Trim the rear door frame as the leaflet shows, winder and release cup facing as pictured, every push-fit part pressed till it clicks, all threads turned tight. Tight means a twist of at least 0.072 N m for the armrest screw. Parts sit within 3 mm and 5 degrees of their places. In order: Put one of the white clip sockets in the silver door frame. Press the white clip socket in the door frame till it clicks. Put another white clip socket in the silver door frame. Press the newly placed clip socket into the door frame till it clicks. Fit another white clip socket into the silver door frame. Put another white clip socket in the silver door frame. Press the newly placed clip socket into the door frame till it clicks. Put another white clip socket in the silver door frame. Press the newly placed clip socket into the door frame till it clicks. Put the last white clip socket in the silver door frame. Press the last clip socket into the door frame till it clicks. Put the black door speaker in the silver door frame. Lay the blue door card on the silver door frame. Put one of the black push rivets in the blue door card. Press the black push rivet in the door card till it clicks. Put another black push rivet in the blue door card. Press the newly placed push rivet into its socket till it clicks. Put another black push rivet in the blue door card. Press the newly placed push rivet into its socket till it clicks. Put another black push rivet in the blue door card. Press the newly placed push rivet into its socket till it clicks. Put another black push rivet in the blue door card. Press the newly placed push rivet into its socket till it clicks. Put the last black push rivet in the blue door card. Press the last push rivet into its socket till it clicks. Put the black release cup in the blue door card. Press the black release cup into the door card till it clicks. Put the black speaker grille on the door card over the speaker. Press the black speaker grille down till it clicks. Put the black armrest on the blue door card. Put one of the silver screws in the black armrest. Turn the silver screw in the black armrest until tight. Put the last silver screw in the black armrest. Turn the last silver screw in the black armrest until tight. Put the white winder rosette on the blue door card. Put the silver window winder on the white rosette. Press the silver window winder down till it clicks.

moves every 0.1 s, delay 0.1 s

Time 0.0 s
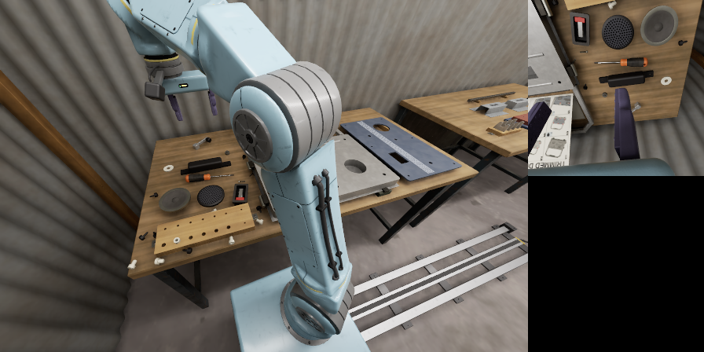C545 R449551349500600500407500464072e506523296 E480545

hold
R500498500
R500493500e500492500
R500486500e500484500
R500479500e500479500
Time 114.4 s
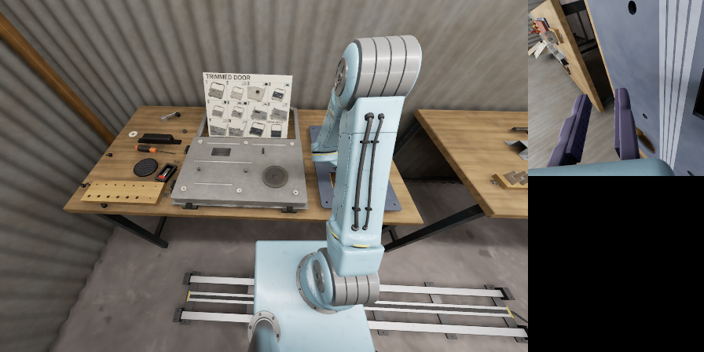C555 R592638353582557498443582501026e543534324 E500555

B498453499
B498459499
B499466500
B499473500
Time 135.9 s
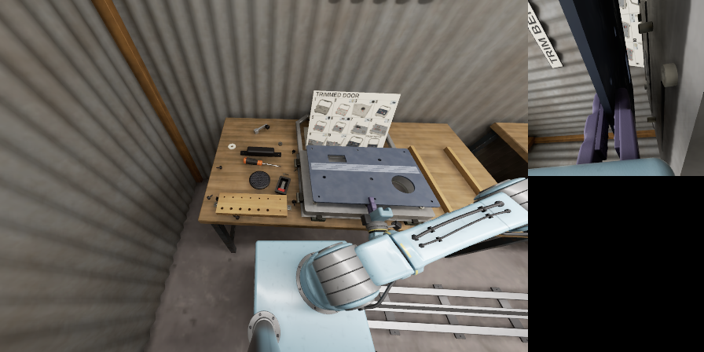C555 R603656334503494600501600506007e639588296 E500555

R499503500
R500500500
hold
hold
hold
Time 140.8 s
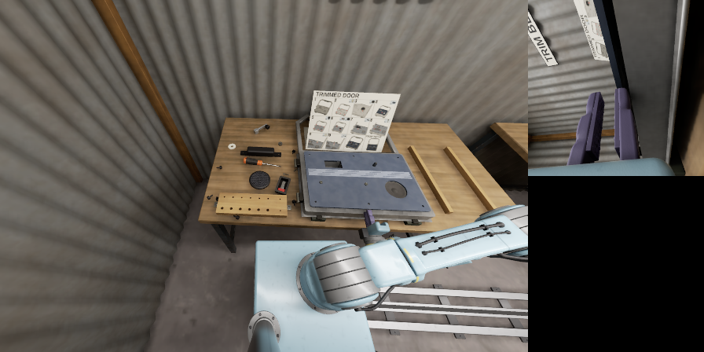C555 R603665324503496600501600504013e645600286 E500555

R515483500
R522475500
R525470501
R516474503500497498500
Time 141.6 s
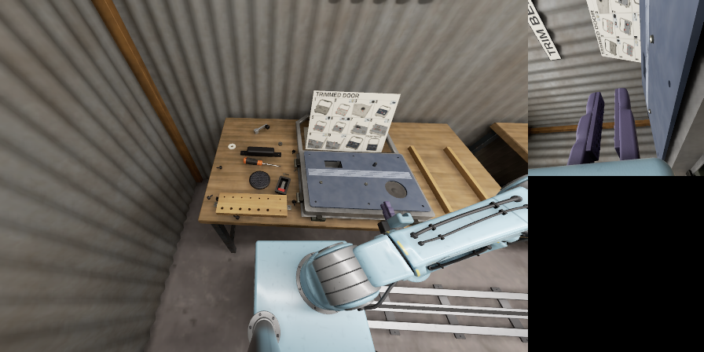C555 R610649328489497599509600504013e634573296 E500555

R470494523499476488500
R464495526499472485500
R459497527499469484500
R458499525498468484500
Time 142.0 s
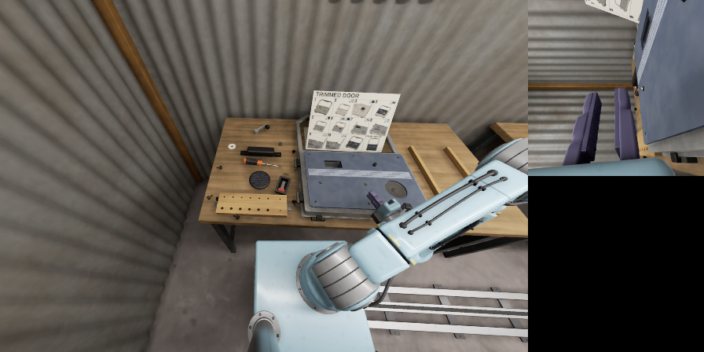C555 R598647337457503590524597508016e625567308 E500555

R457500524499467483500
R456501523500467482500
R457502520500468483500
R459503517500469484500
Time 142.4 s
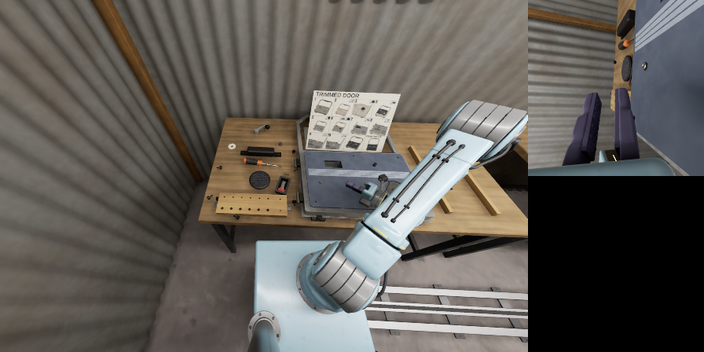C555 R576647348420521556542587527016e599556328 E500555

R459505517501470484503
R460506516502471484503
R460506514502472484500
R461507514502473485500
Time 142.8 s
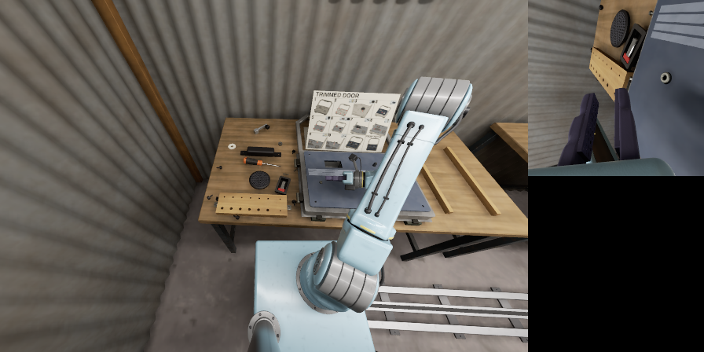C555 R561649354410539521545577546019e582552335 E500555

R461507514503473485500
R461508513504474485500
R459508512505475485500
R458508512505476486500
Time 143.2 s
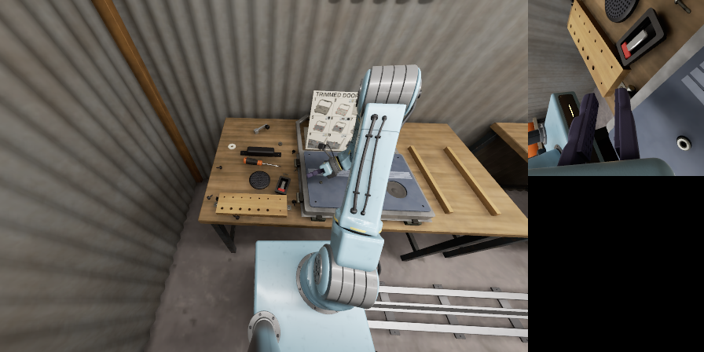C555 R541653360422561485536562570019e554549340 E500555

R457508511506476487500
R455508510507476487500
R454508509508477487503
R450508508509476488500
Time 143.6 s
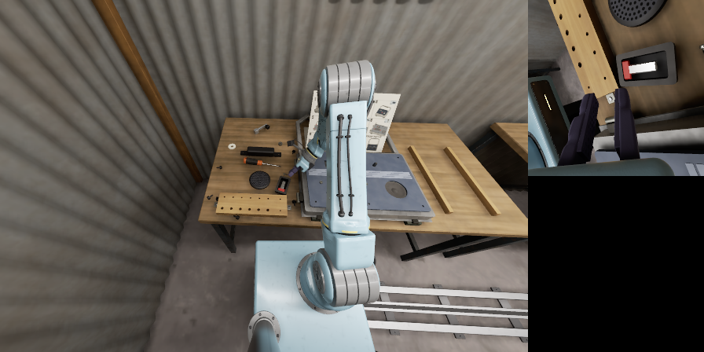C555 R521657364445577468518548586019e532549339 E500555

R449507506509477489500
R446507504510477489500
R443507502511477490500
R440506499511477491500
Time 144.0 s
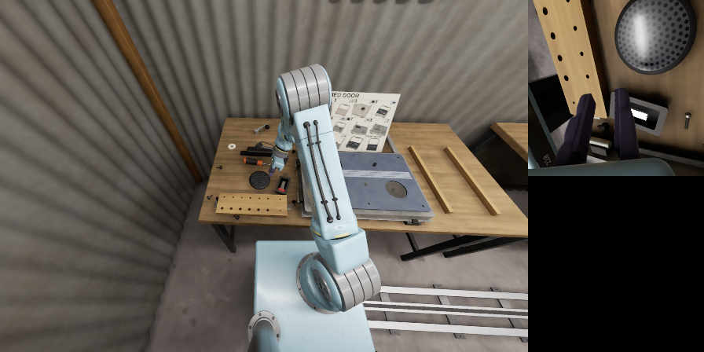C555 R501659366468588465496536593022e515550334 E500555

R439505495512478492500
R435505490513478494500
R434504487513478495500
R436502484512479496500
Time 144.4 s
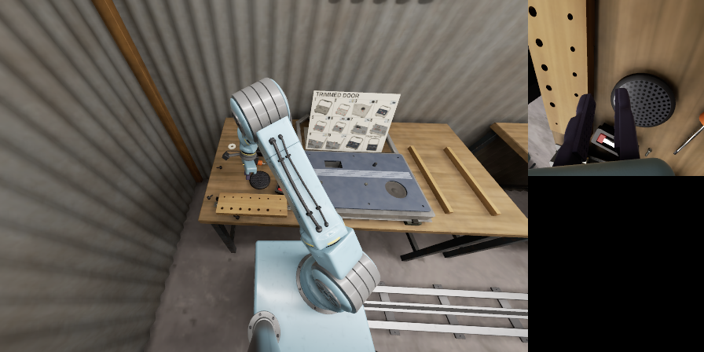C555 R474662363489596475466521592022e495552324 E500555

R438502480512481497500
R446501479511483498500
R454500480509485499500
R464499482507489500500
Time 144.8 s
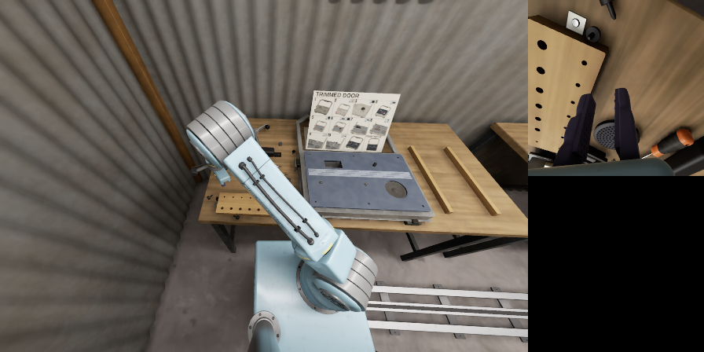C555 R445663353500600492439506579022e476556306 E500555

R471500485505491500500
R479504489504494500500
R488510494502497500500
R495516497501498500500
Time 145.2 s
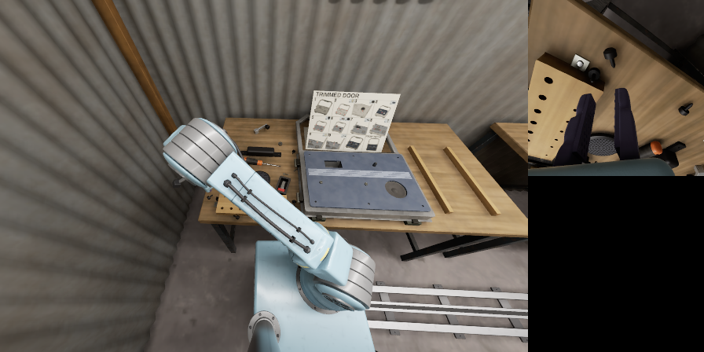C555 R434664347500600500430500571022e471558300 E500555

R499519499
R500513500
hold
R501500500
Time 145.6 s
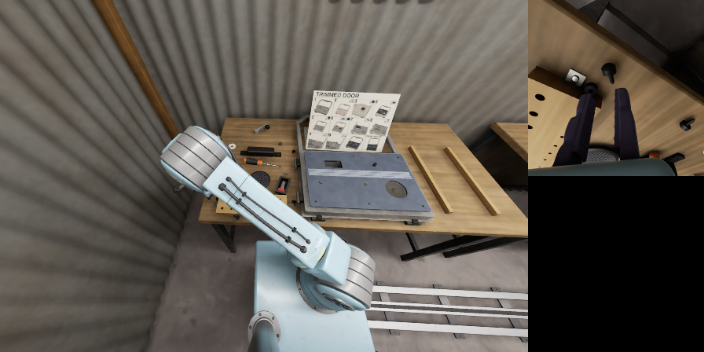C555 R433670346500600500429500570022e469562301 E500555

hold
R500501500501500499500
R499506499504500495500
R498511498509500490500
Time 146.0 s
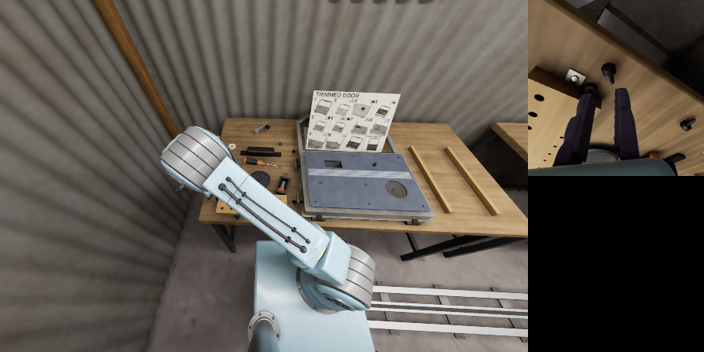C555 R433670346501600501429500570022e469562301 E500555

R496517498515500484500
R495520498518500481500
R495520497516500484500
R497516498511500490500
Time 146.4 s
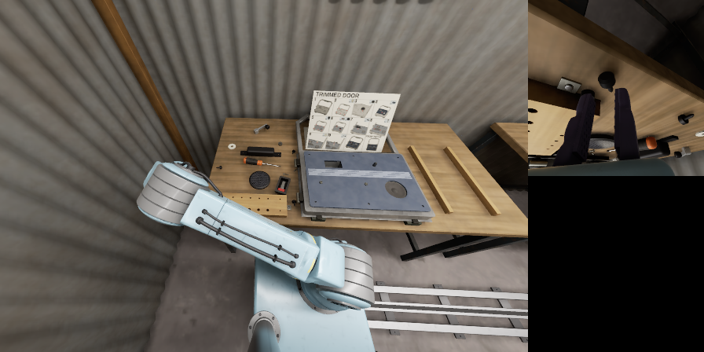C555 R432678345524594523429501571022e454578282 E500555

R500511500
R500507500
R500503500
R500502500500500500478
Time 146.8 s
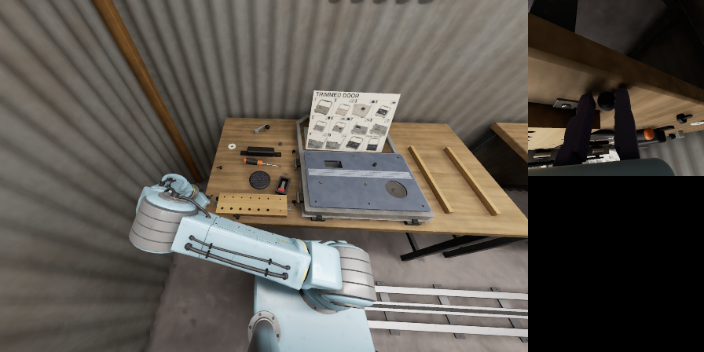C555 R431682345529591529429500571022e452583279 E500555

hold
hold
hold
hold
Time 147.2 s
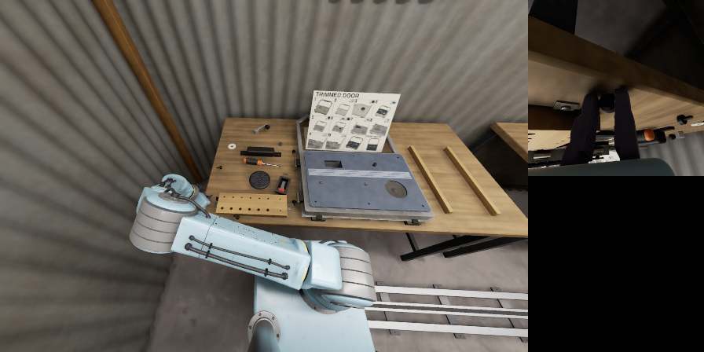C555 R431682345529591529429500571017e452583279 E500555

hold
hold
hold
R500492500
R502484501499499500500
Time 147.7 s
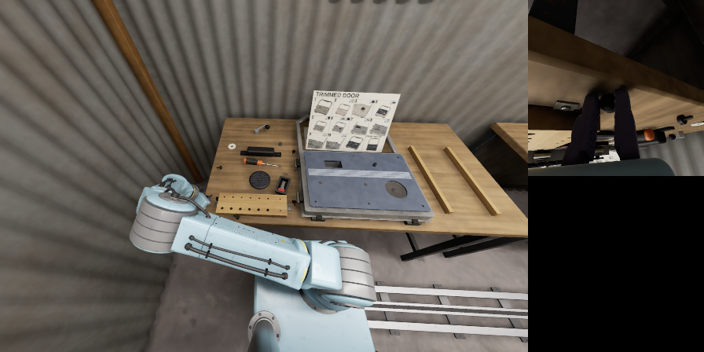C555 R431681345529591529429500571017e452582279 E500555

R513479508496493504500
R526480515492487508500
R535484520488483509500e536456543
R537489521486481509500e540464550
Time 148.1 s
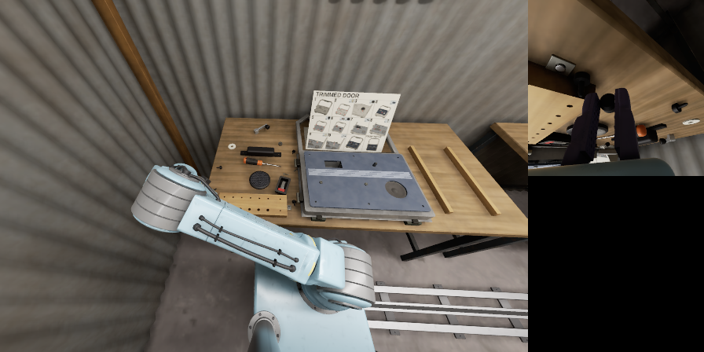C555 R439674349519595524420500560017e458571285 E500555

R538491521485480509500e543471551
R539491520484480508500e543478549
R539491520484480507500e542486545
R540492520483480506500e544492545
